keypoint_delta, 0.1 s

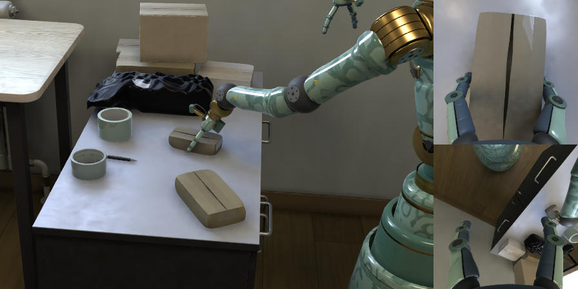R 330 534 1652, 0 100 0, -85 0 -53, 83, tips 0 -50 96, 0 49 97. L -18 866 1645, -48 87 15, 31 0 95, 79, tips 0 45 96, 0 -45 97. Camera 1502, 2 47 88, 100 -5 0

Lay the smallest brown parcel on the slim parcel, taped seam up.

R500500500 L500500500497500491503500509t500494500i500504499
